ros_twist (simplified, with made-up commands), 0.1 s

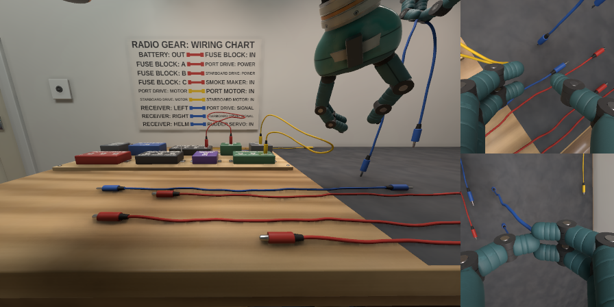R 522 -350 302, 39 13 -91, 92 -10 38, 0, tips 0 -7 130, 12 3 131, -12 3 131. L 461 -217 127, 33 -47 -82, -58 -79 22, 26, tips 0 22 146, 12 -21 147, -12 -21 147. Base. Head 0 13. Camera 191 0 125, 98 0 -22, 0 -100 0

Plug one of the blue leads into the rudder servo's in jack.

right_twist: {linear: {x: 0.001, y: 0.033, z: -0.018}, angular: {x: 0.00, y: 0.00, z: 0.00}}
right_gripper: {position: 0.000}
right_thumb: {thumb_x: 0.000, thumb_y: 0.000, thumb_z: 0.000}
right_index: {index_x: 0.000, index_y: 0.000, index_z: 0.000}
right_middle: {middle_x: 0.000, middle_y: 0.000, middle_z: 0.000}
left_twist: {linear: {x: -0.003, y: -0.040, z: -0.041}, angular: {x: -0.04, y: 0.01, z: 0.00}}
left_gripper: {position: 0.026}
left_thumb: {thumb_x: 0.000, thumb_y: 0.000, thumb_z: 0.000}
left_index: {index_x: 0.000, index_y: 0.000, index_z: 0.000}
left_middle: {middle_x: 0.000, middle_y: 0.000, middle_z: 0.000}
cmd_vel: {linear: {x: 0.000, y: 0.000}, angular: {z: 0.00}}
head: {pan: 0.00, tilt: 0.00}
